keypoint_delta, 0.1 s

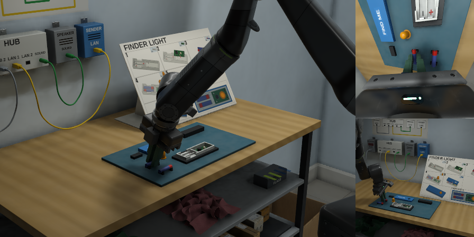R -66 575 1257, -25 94 24, 68 35 -65, 9. Camera 602, 0 34 94, 100 0 0

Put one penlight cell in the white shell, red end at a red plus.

R500499501503503496497499501
